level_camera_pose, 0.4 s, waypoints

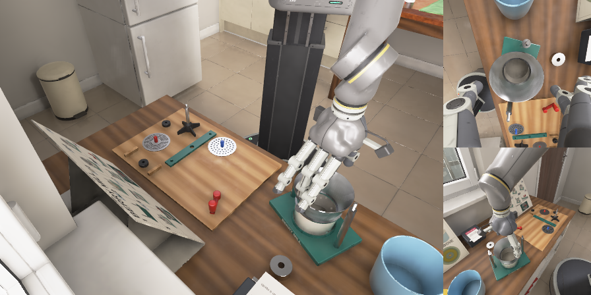R 235 531 486, 0 100 0, -80 0 -60, 141, tips 0 -84 176, 30 120 161, 0 81 179, -30 124 157. Base. Camera 1461, 0 68 74, 100 1 0
R559633371500600500420500440141t500500500i500500500m500500500r500500500 B500500500

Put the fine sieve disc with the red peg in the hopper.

R546625381500600500420500440115t500512500i500505495m500483500
